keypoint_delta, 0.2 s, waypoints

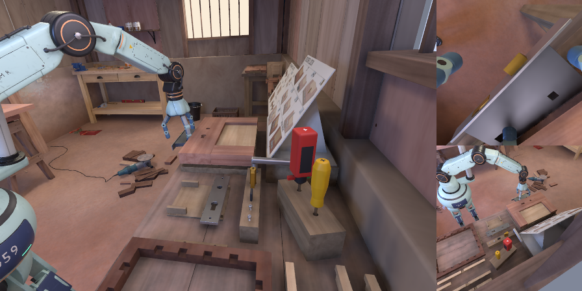R -170 362 921, 6 100 2, 100 -6 0, 117, tips 0 -62 147, 64 36 147, -55 33 146. Base. Camera 417, -2 42 91, 100 6 0

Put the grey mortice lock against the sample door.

R497496502504505501512495496t500500500i501500500m495502500 B500500500
